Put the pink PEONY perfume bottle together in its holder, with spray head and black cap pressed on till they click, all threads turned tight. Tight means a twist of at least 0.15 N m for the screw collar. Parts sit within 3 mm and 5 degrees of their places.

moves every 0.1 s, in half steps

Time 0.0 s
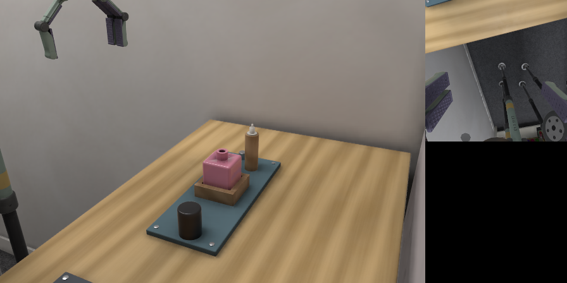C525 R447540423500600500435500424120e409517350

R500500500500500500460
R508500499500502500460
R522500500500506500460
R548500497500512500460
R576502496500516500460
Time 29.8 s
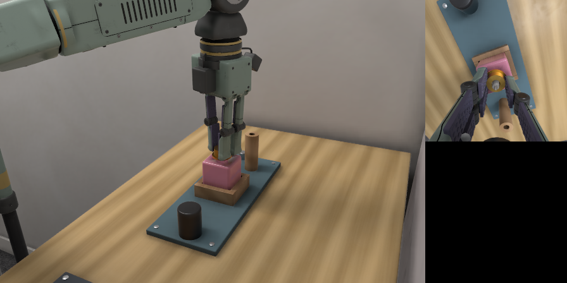C525 R504575401500600500440500580025e427528357

R500504500500620500500
R500504500500618500500e500500500
R500504500500622500500e502506498
R500504500500620500500
R500504500500618500500e500502500
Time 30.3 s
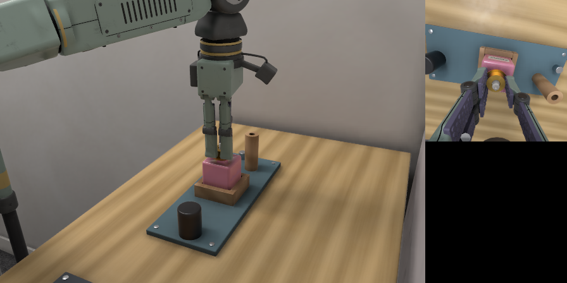C525 R505575401500600500540500592025e427528357

R500504500500618500500e502504500
R500504500500620500500e502504500
R500504500500616500500e502506498
R500504500500606500500
R500504500500586500500
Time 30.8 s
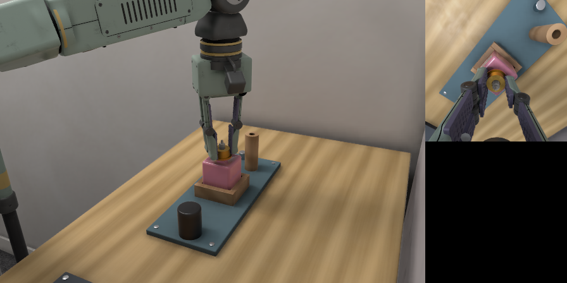C525 R505575401500600500599500517025e427528357

R500504500500570500500
R500504500500554500500e502506498
R500504500500542500500e507522493
R500504500500534500500
R500504500500520500500
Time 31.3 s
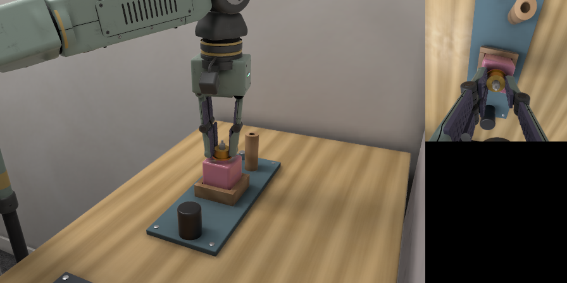C525 R505575401500600500596500471025e427529357

hold
hold
R500500500500500500500
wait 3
R500500500500500500512
hold
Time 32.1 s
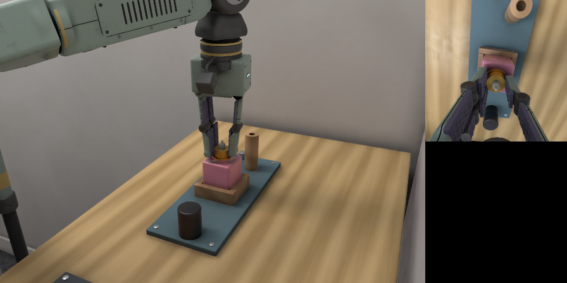C525 R505575401500600500595500468027e427529357

hold
hold
hold
hold
R500490500500502500500
R501478506
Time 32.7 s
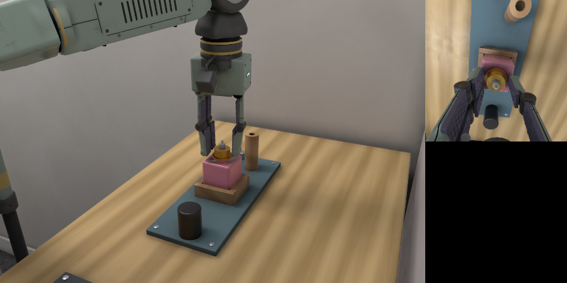C525 R505574401500600500595500467037e427528357

R509470525
R517474551500500500493
R528482576
R533492593
R536504601
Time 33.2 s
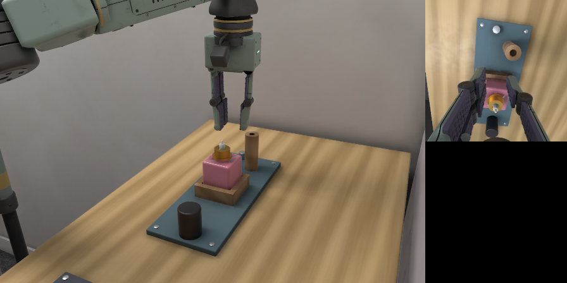C525 R511570418500600500595500467030e435526368

R534514597
R526528578
R520540556
R511560527
R505572510
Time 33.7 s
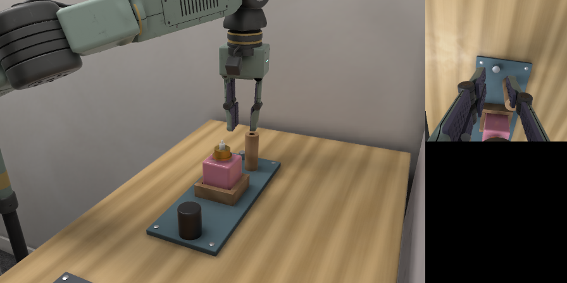C525 R516580432500600499594500467030e444530380

R500566500
R500544500
R500520500
R500506498
hold
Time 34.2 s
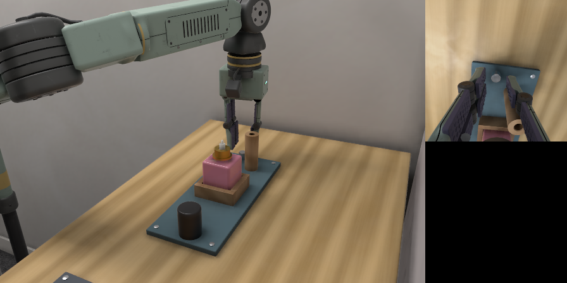C525 R516588432500600500594500467030e445534377

hold
R500512500
R498524500
R500530500
R500524500500500500477
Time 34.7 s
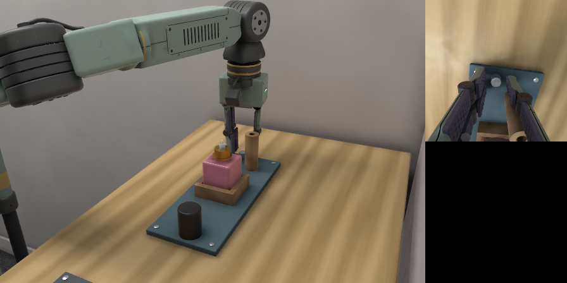C525 R516591432500600500594500467030e445535377

R500516500
R500508500
hold
hold
hold
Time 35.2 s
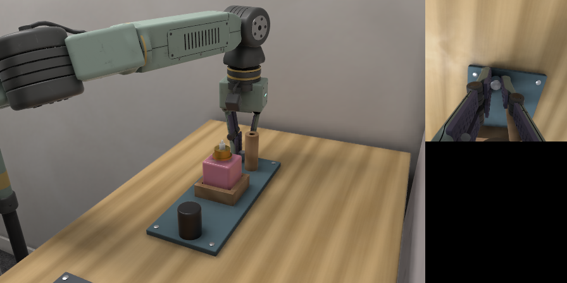C525 R516594432500600500594500467014e445536376

hold
hold
R500488500
R500472500
R500444500
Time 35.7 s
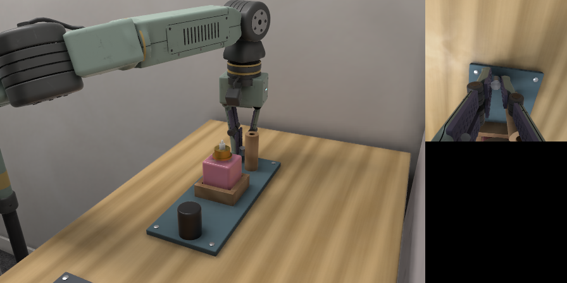C525 R516590432500600500595500467013e445535377

R498424498
R495412488
R492414477
R485426455e478474482
R478442436
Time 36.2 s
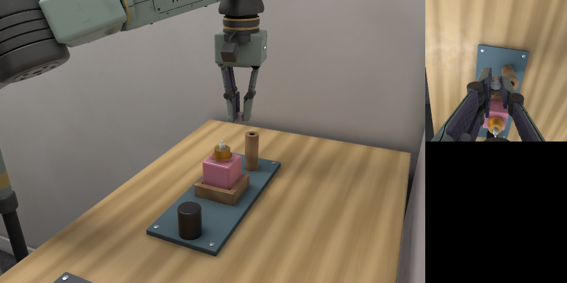C525 R514571428501600500595499467013e441527377

R472462416
R469474407
R469488409
R470498419
R478508438
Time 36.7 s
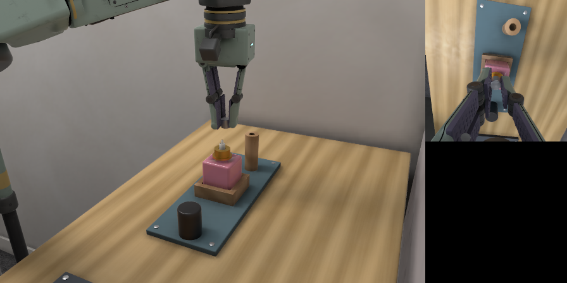C525 R506565404501600500594499467013e429524362

R486512465
R495510486
R500504496
hold
hold
R500506498
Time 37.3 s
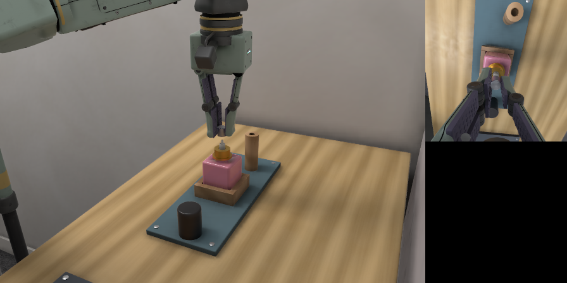C525 R505567401500600500595500467013e427524359

R500512498
R500516498
R500514498
R500512500
R500516500
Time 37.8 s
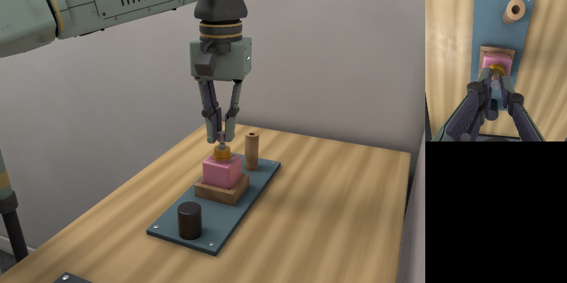C525 R505569401500600500594500467013e427525358

R500520500
R500524498
R500526498
R500528498
R500524498
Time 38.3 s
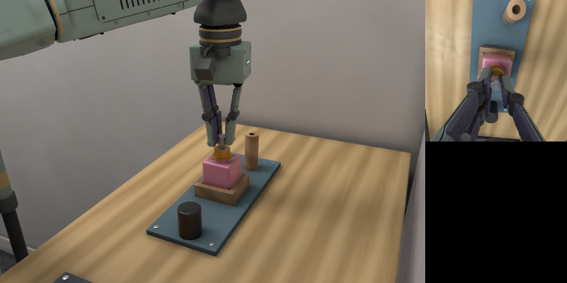C525 R505570401501600500595499467013e426526358

hold
hold
R500514498
R500506498500500502515
R500504498
hold
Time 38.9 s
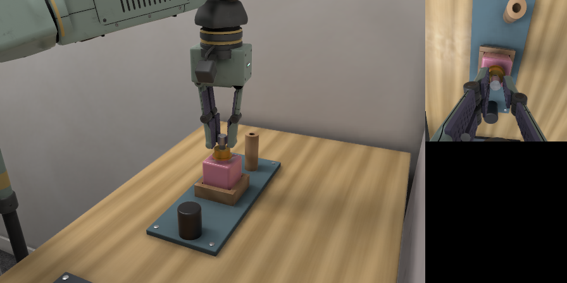C525 R505571400500600500595500467020e426526358

R500496500
hold
hold
hold
R500488500500500500522
R500476500
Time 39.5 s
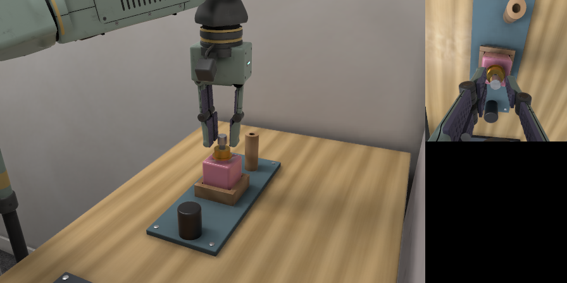C525 R505570400500600500595500467028e426526358

R498460496
R493456487
R482466462
R472482437
R463500415e451508453
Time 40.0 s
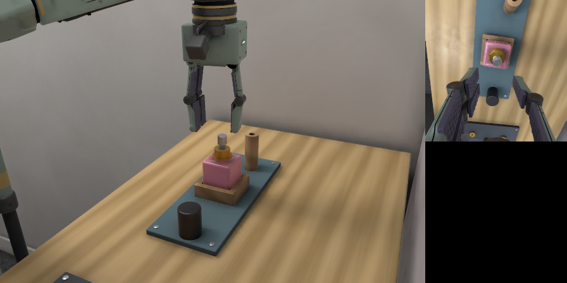C525 R501562393500600500595500467050e422522356

R461512411e447516449
R464534417
R469548429
R477564448
R484572465
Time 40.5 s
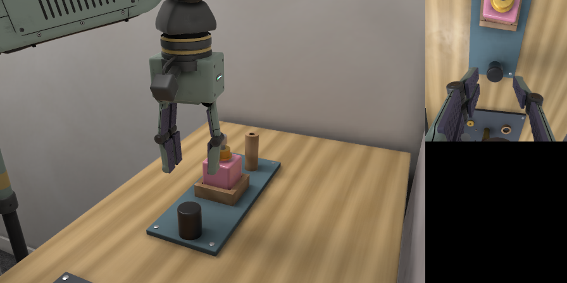C525 R493571374501600500595499467050e409528344

R492562485
R497540494
R498518500
R500506500
hold
hold
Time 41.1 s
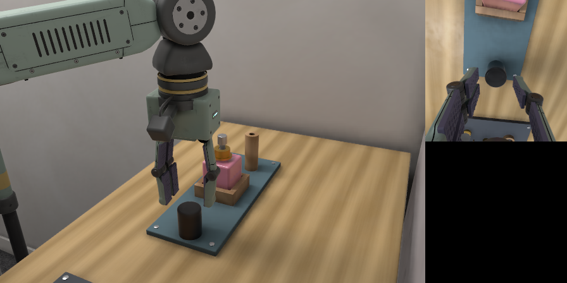C525 R492580372500600500595500467050e408532341

R500510500
R500520500
R500532498
R500534498
R500530500
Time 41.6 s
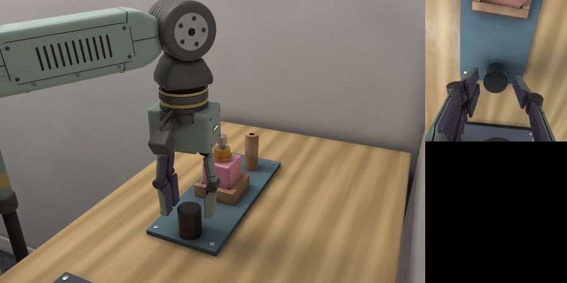C525 R492586372500600500595500467050e408534340

R500522500500500500475
R500512500
R500506500
hold
hold
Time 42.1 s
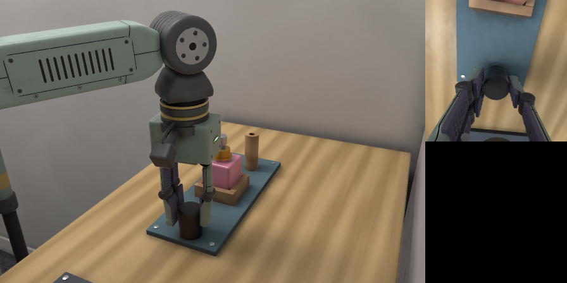C525 R492589372500600500594500467035e408535340

hold
hold
hold
R500486500
R500466502
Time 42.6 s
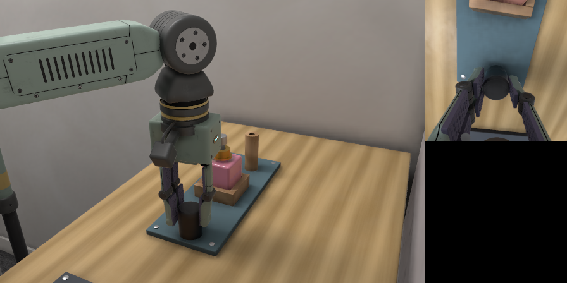C525 R492588372500600500595500467034e408535340

R503434508
R506412516
R513400529e525460532
R521402546
R531418569
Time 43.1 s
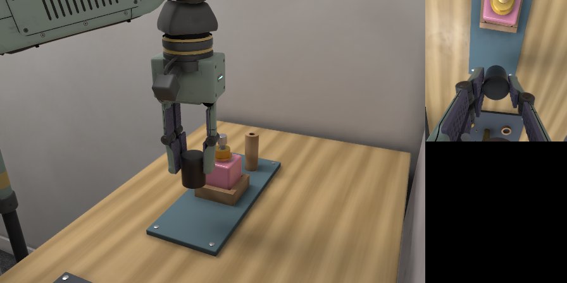C525 R494567377500600500595500467034e412526346

R537436587
R539466593
R539486589
R531502569
R520510544
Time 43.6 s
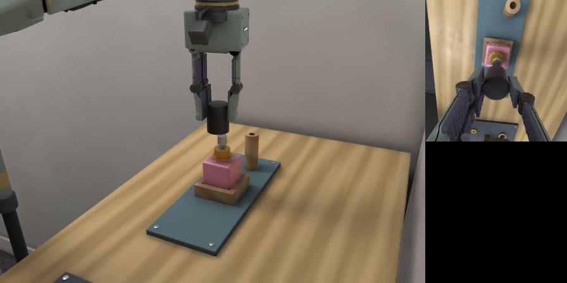C525 R504558399500600499595500467034e425521361

R510510517
hold
hold
hold
R498512500
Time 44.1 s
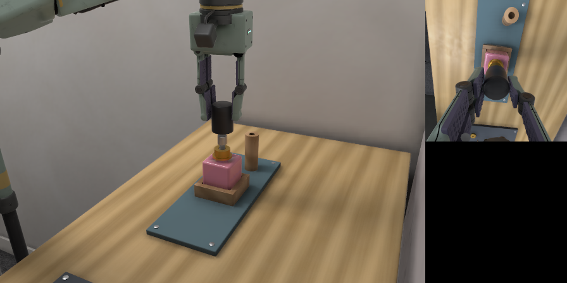C525 R505559401500600500595500467034e427521362

R498524500
R500534500
R500534500
R500532500
R498526500
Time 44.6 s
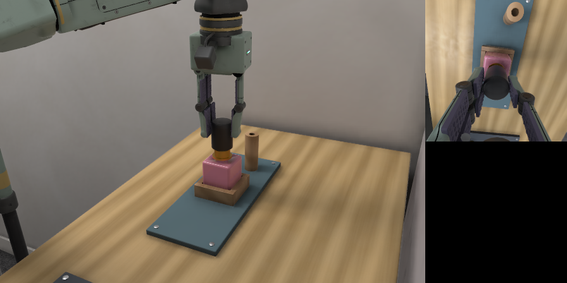C525 R505567401500600500595500467034e427524359

R500520500
R500516500
R500516500
R500516500
R500516500
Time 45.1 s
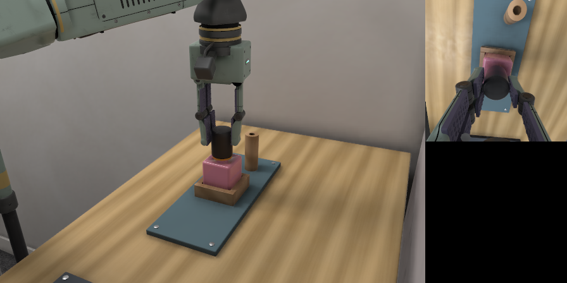C525 R505570401501600500595499467034e426525358

R500522500
R500528500
R502532500
hold
R500530500
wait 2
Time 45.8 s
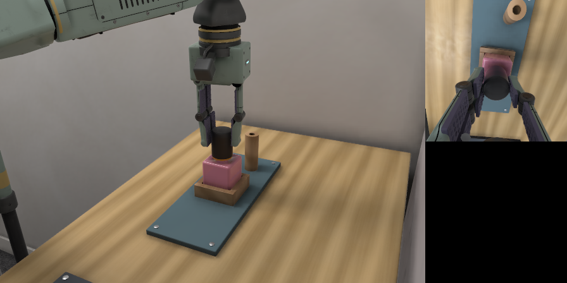C525 R505571401501600500594499467034e426526358

R500518500
R500508500
R500504500
R500502500500500502516
hold
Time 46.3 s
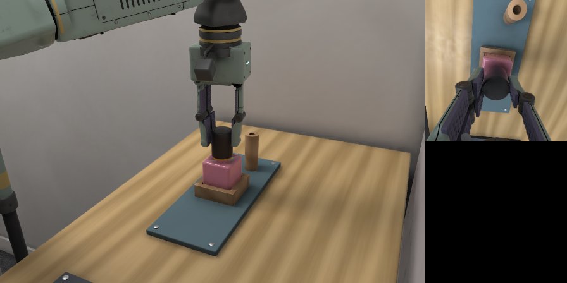C525 R505571401501600500594499467035e426526358

hold
hold
hold
hold
R500498500500500500520
R500486500
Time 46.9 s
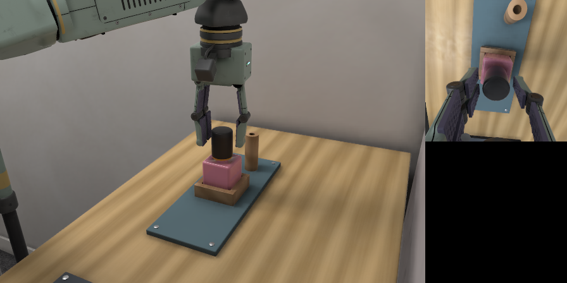C525 R505571401500600500594500467051e427526358

R500468500e503494508
R500436500
R496414502
R487410511
R478426520
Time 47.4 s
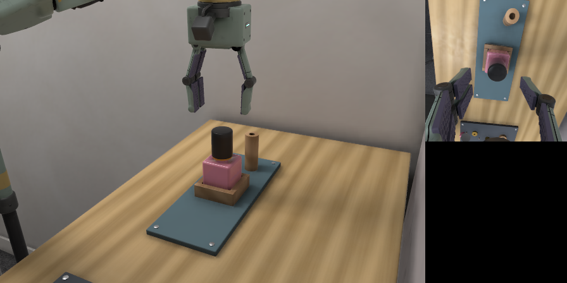C525 R504555402500600500594500467070e426520363

R474454523
R474478521
R483494512
hold
hold
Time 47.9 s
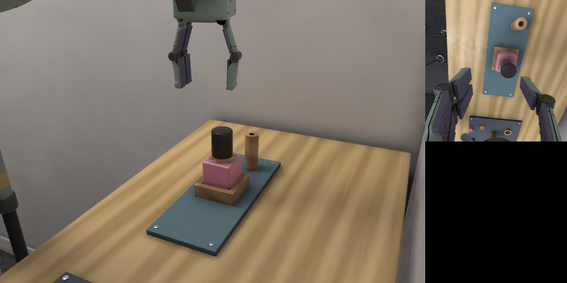C525 R499548406500600500594500467070e424516364

R500502500
hold
hold
hold
hold
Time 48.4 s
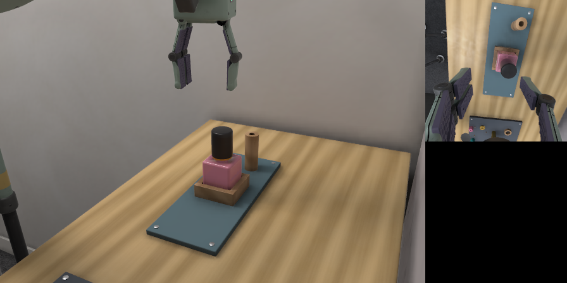C525 R499548406500600500594500467070e424516364

hold
hold
hold
hold
hold
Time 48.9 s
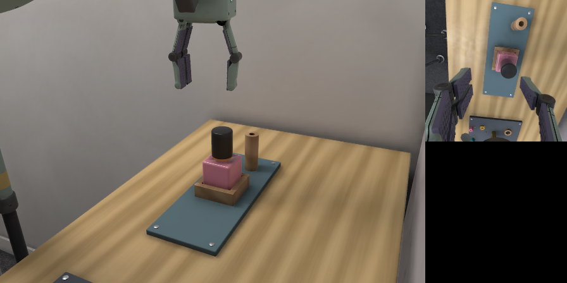C525 R499548406500600500594500467070e424516364

done
